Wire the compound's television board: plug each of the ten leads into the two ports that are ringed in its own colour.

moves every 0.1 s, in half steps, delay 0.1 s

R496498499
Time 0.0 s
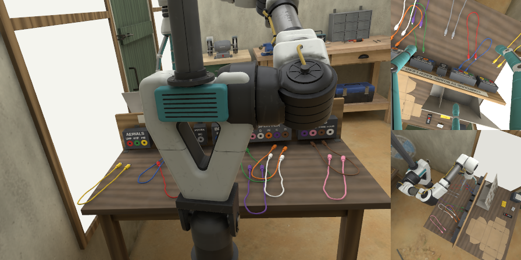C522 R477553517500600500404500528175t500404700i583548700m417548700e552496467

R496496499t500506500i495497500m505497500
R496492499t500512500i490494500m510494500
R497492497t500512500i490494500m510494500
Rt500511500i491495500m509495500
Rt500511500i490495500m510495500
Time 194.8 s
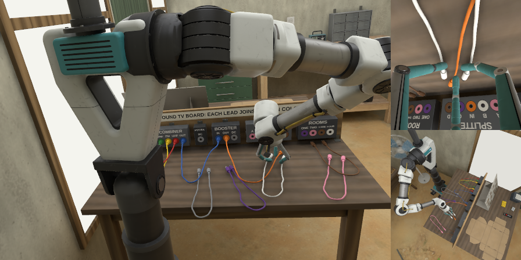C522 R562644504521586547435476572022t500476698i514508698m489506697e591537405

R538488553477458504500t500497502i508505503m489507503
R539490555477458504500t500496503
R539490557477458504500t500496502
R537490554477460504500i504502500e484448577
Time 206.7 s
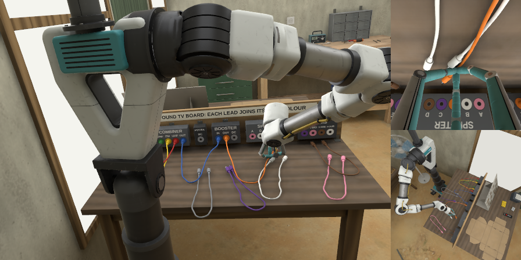C522 R559647512507582557419471551000t500496700i504504701m496503701e590541401

R497492497t500483500i516508500m486508500
R497490501496494499500i513507501
R500488506494488498500t500494501i509504501e505478508
R500482511488476498500i507503501e508464520
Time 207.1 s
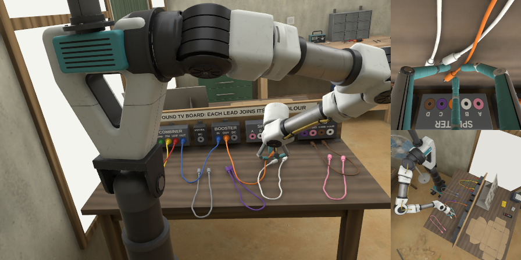C522 R559646511507582556419472551030t500478699i518511699m481511699e590540401

R503478516484468496500t500499500e508452531
R502474522482460496500t500501500
R501476526481458495500i498499500
R502482530481456495500i497498500
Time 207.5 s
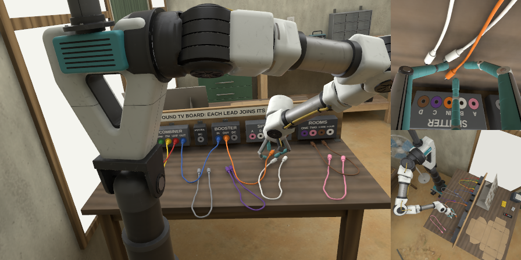C522 R559644513500586551412476541035t500476700i523513700m481511699e591535404

R503488533479454494500i497498500
R504494536479454494500i498499500
R503494537479454494500
R501494537479454492500
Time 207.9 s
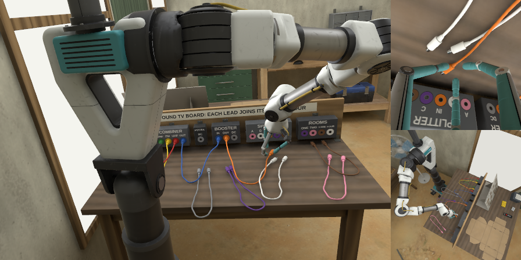C522 R559643518491591539403482518032t500477700i520511700m481511699e590525417

R501494537481456493500
R498494533481460493500
R498496529484466496500e467482571
R496496522486472497500
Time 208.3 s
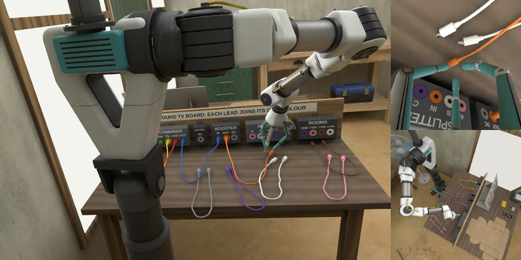C522 R560643523486595527401486497032t500477700i519511700m481511699e585521430

R497496514490480498500
R497496508494488498500
hold
hold
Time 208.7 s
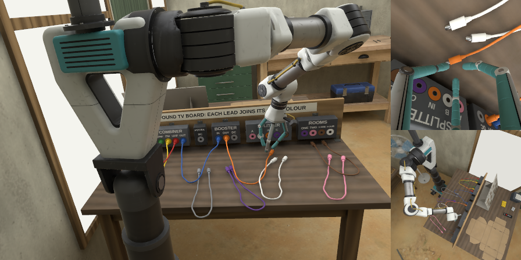C522 R560643525484597521402487487032t500477700i519511700m481511699e582520435

hold
hold
R498498495501506498500
R496498492503514499500
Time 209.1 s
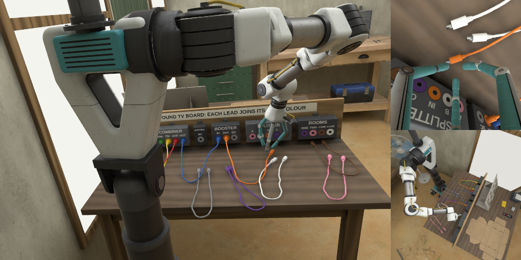C522 R560643525485597520402487486032t500477700i519511700m481511699e582520435

R496498488505528498500e513512475
R497498484510538497500e520520458
R494498481510546497500e520526456
R495498479511550498500
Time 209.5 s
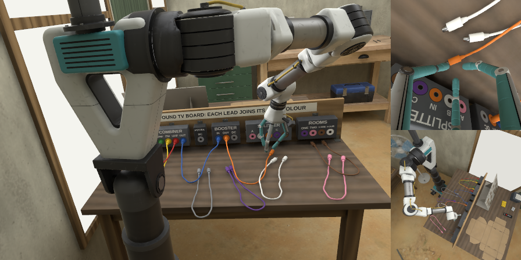C522 R560643524488596524401488498032t500477700i519511700m481511699e584520432

R494500481511552498500
R496500482512552496500
R495502483510546495500
R495506483510540497500
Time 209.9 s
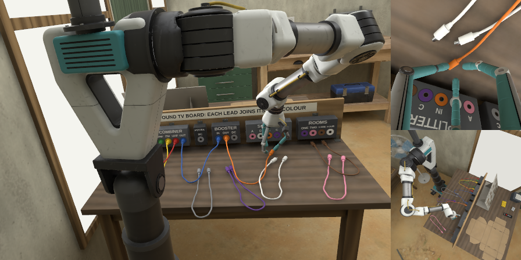C522 R561643522497595531403490523032t500477700i519511700m481511699e587524425

R495516490507528498500
R496524492504518500500t500503500i497498500m502499500
R497524497t500506500i495497500m504498500
R498514499m504498500
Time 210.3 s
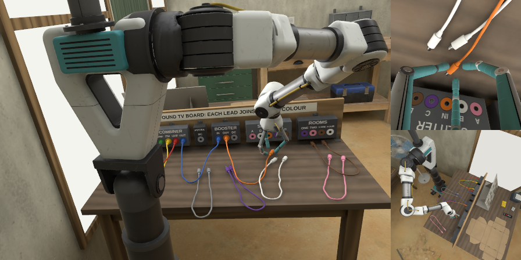C522 R561646520505594535409490540029t500479700i518510700m482510699e587529423

R496508499t500506500i495497500m504498500
Rt500506500i496498500m504498500
Rt500506500i497497500m504498500
Rt500502499i501499500m500499500
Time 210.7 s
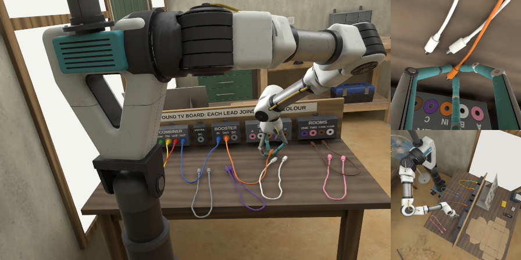C522 R561647520505594535410489541017t500485700i511508699m486508700e587530423

R498502499t500508497i492494497m509494497
Rt500515494i483489493m517489492
Rt500521492i478485490m523486489
Ri482485491m517486491
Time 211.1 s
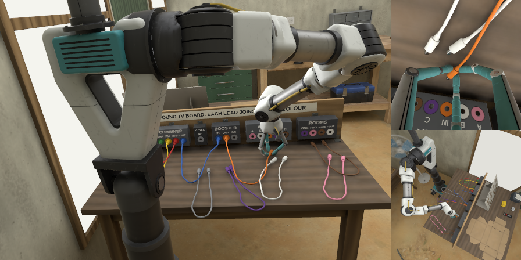C522 R561647520505593535410489541009t500487699i507508698m493507698e587530423

Ri484484491m513485493
R496490499500498500500i485483491m511485494
R498474499498496499500m511484494
R498458499499486497500t500518494i489484493m507485496
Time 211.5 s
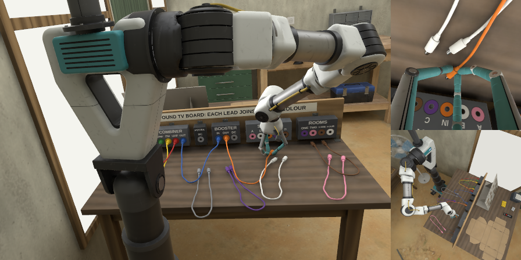C522 R561647520505594535409489541008t500487699i506507698m495507697e587530423

R498450499498474493500t500515495i493487495m502488497
R499452497497462490500e508460495
R498454499496452488500i493487495m502488497e506454500
R498458499496450488500t500517494
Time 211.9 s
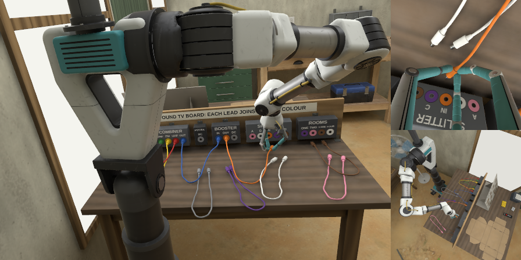C522 R561641520504594535405492531008t500486699i506507698m494507697e588526422

R499462504496450488500t500518494i494486496m502488498
R499470508495456490500
R498480516496464492500
R499490525498474495500t500517494i495486495m501488497
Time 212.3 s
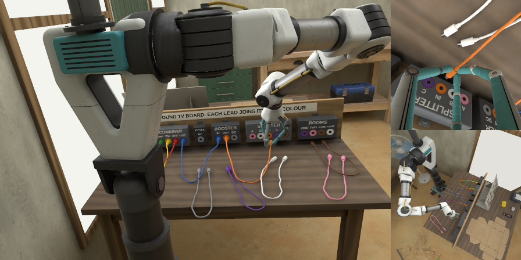C522 R561636520501594533400499506008t500486699i506506698m494506698e588520422

R500496530500484496500
R500498528
hold
hold
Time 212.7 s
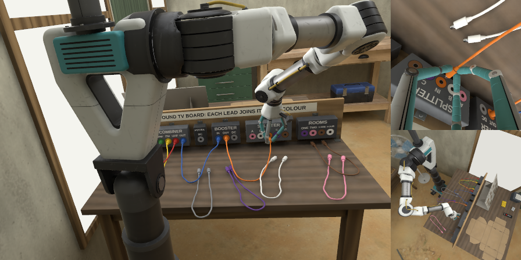C522 R561635525499595533400501494008t500486700i506506698m493506697e586519427

Ri496486496m500488498
hold
hold
R500496500500496500500
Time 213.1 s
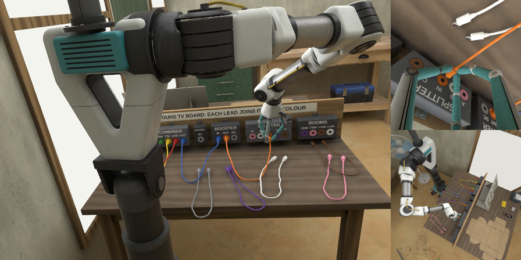C522 R561635526499595533400501494008t500486700i505506698m493505698e586519427

R501494503498494499500
R502492505498492499500
R501492509498492499500
R500494513
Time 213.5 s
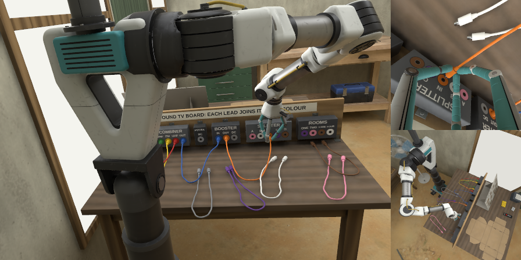C522 R562635526499595532400501491008t500486700i505506698m493505698e586518428

R500494517
R500496517504500500500
R501496515507500498500
R498496510511500500500
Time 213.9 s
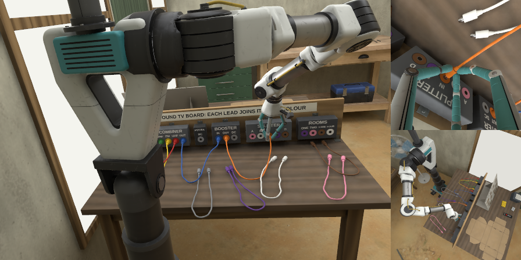C522 R562634529498595532401501489008t500486700i506506698m493506698e585518430

R499494508511500500500t500518493i495485495m502488497
R498496506509500499500t500520492i493483494m504486496
Rt500522491i490482493m506484495
Rt500523491i489481492m506484495
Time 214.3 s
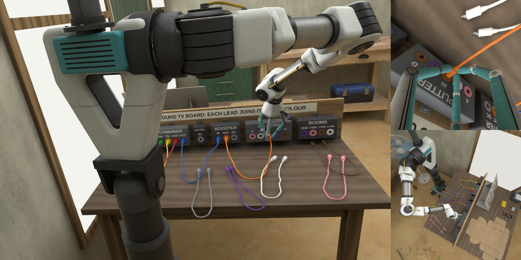C522 R562634530498593536401502489008t500485699i506506698m493506698e586519428

Ri490481492
hold
hold
R498492512500504500500t500531486i483477488m512479491
R496492516500506500500t500533486i482475487m514478490
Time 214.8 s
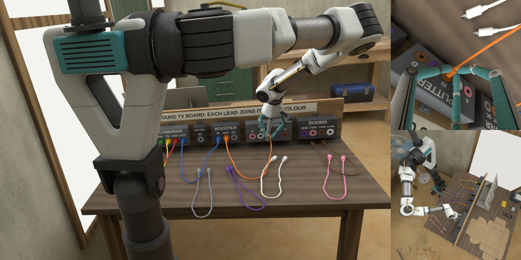C522 R562634530498593537401503489008t500486699i506505697m493505698e586519428

R496490522500508500500t500531487
R495490524500508500500m513477490
R495490524503506499500
R496492516503504499500
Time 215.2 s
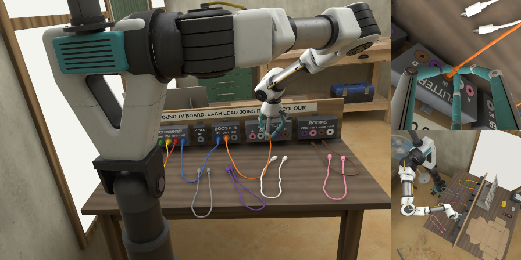C522 R562634532500593536400502493007t500486699i506506697m494506697e585520430

R496494505m511477491
R498498495
R498498493t501531487m509476491
hold
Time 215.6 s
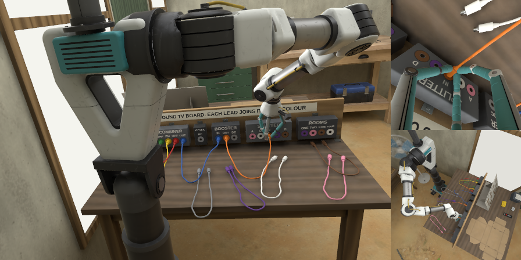C522 R562634532500593536400502495007t500486699i506505697m494506698e585520430

Rt501531487i483475487
Rt501528489i486477490m507479493
Rt501530488i484476489m510478492
Rt501531487i483475487m511477490
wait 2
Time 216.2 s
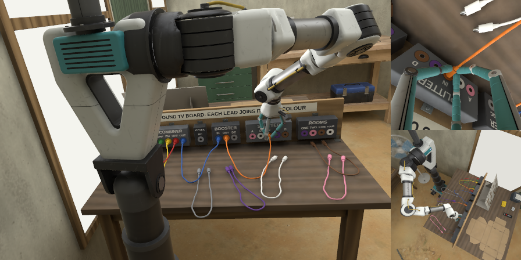C522 R562634531500593537400503494007t500486699i505505697m493505698e586520428

Rt501531487i484475488m510476491
R500498496
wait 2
R500498494t500516494i491489495m507490496
Rt500499500i500500501m501500500
R499496491i501500500m499500500e501492498
R499494491t500498500i502500500m498500500
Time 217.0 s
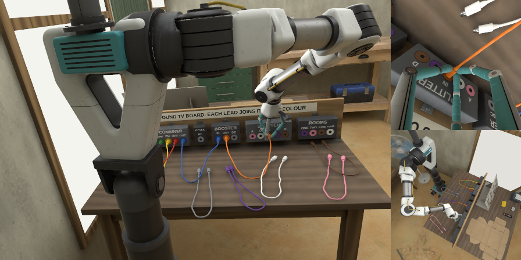C522 R562634531500593537400503494010t500484699i506507698m493506698e586520428

R499484487t500498500m498500500
R503474480501502503500t500502500i500498500m501499500
R521464465502506505500t500503500
R546460451505512508500t500504500i500499500m501500500
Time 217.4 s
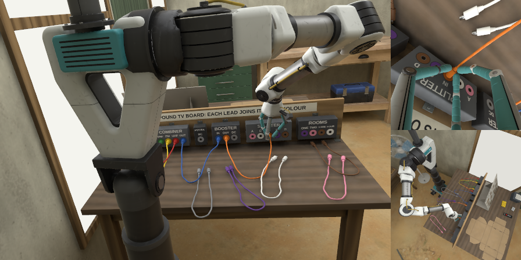C522 R563632529500593537400502495010t500484699i507506698m492506698e586518427

R582468451508518512500t500501500i504502500m497501500
R613480459512522515500i505502501
R635490469513524518500m496501501
R644496474515526518500i503501501e517498438
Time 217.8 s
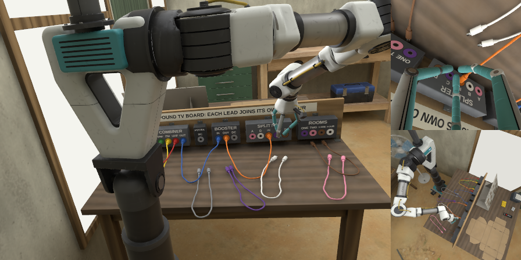C522 R578628522497591542400494506013t500486699i511507699m489507699e592517412

R648496476515528518500e512500449
R649496478515528518500e508500467
R648500480515528518500e504506478
R644506485515526518500e500516496
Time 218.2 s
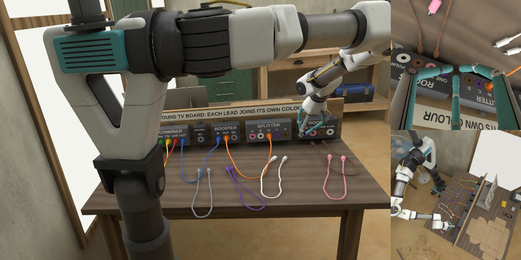C522 R601628519495587549403483519015t500486699i512507699m488507699e594517405

R625522497513524516500e494530517
R602532508512522513500e489544534
R569536515509516510500e486546544
R546530515506512507500
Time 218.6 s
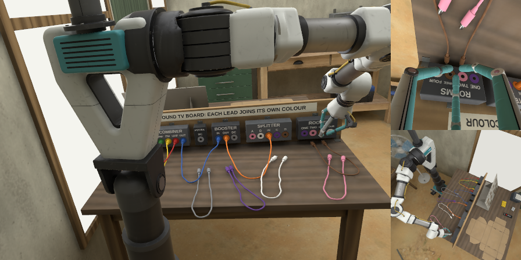C522 R618631520494583555407474528015t500486699i512507699m488507699e593520406

R523518508
hold
hold
R497498497500502500500
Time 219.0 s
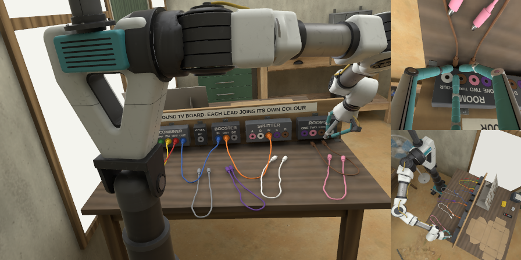C522 R623635522494582557409472531015t500486699i512507699m488507699e592524410

hold
hold
R494510498
R492528499
R492548499
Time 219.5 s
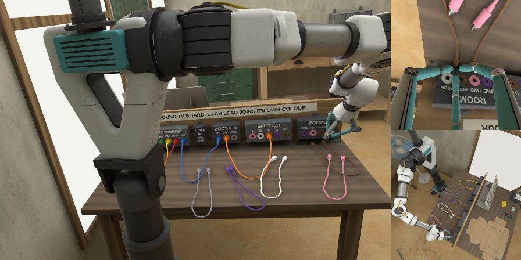C522 R623635522494582557410471532015t500486699i512507699m488507699e592524411

R492558499
R492554497
R492542497t500501500i499499500m502499500
R494526498t500503500i497498500m504498500
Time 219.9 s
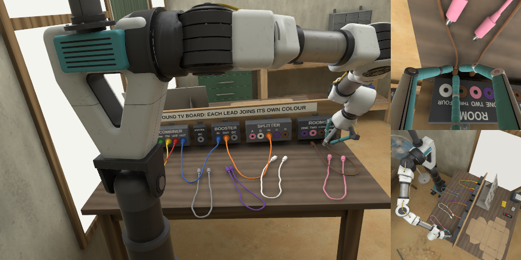C522 R623644522494582557410471531015t500486699i512507699m488507699e590530414

hold
R496504499t500503500i497498500m504497500
Rt500503500i497498500m504497500
R496500494t500503500i497498500
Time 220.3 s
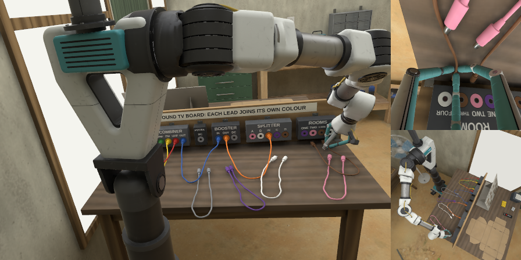C522 R623647522494582557410471531008t500489699i509506699m492505699e589533415

R495500490t500503500i497498500m504498500
R496496471t500503500i497498500m504498500
R500494449t500503500i497497500m504498500e513488464
R503494422t500504501i496497500m505497500e519482443
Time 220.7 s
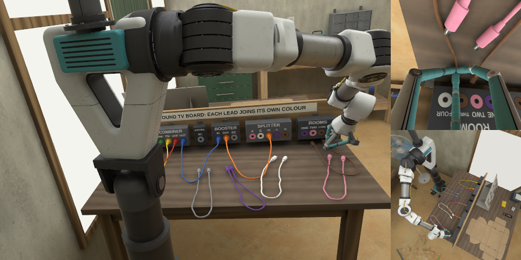C522 R623647521494582557410471531001t500493699i506504699m495503700e589533414

R507494407m506496499e521482431
R505494400t500506500i495496500m507496499e520482424
R505496401t500508499i494495499
R503498416t500504499i496496498m504496498
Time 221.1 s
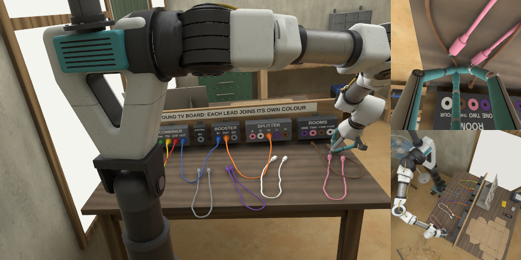C522 R624647507494582557410471532000t500494701i505505702m496504702e593528401

R500498436t500506497i494495496m507494496
R498498459t500500498i499497497m502497497
R497496480t500490499i507502498m492503498
R497494490t500484499i513506499m486507498
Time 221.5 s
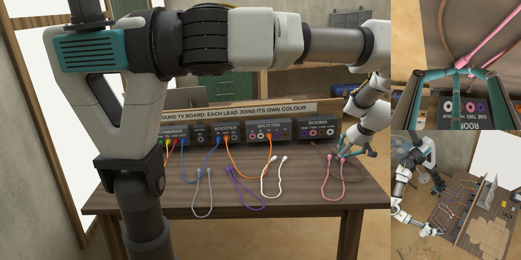C522 R625647497494582557410471532000t500494700i506505700m495504701e594527395

R495492496t500483500i514507500m486508500
R494490498496496499500t500485500
R495488502492488497500t500489501i507503501
R495482507489478496500t500492501m499500500
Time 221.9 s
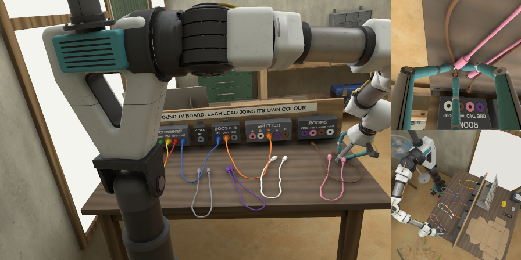C522 R625646497494582557409472531031t500478698i518511699m481511700e594526394

R496476511484468492500i501500500m502499499
R496474516480462490500t500505499i492495498m507496498
R497474520478458490500t500512497i486492496m512493496
R495478524478458490500t500501500i501500500m498501500
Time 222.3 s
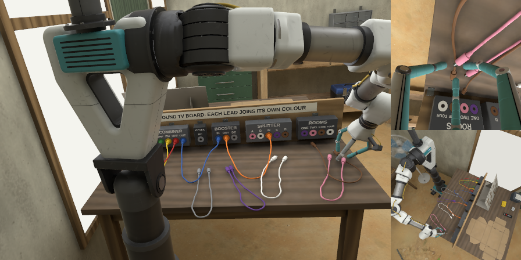C522 R625645498489586549405476520032t500473699i519511699m483510699e594526398

R494484528476456489500t500498501i504503501m495503501
R493490530476456489500t500497502i508505502m492505502e474514599
R493492530478458490500i503502501
R492492527480462490500m498501501
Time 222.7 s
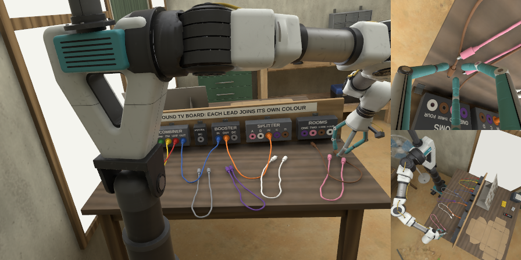C522 R624643501484593534401484497030t500477699i518511699m482511699e591528412

R494492523482466491500
R494492517486474493500
R493492512489482494500
hold
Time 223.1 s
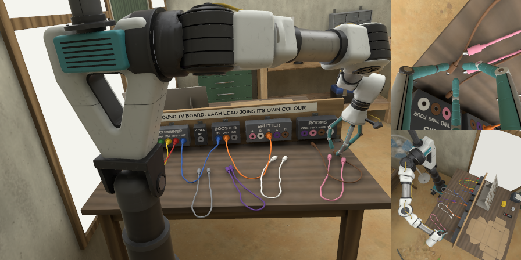C522 R624643504483596522403487481032t500478700i519511699m480511700e587530423

R495494502
hold
R496496499500498500500
hold
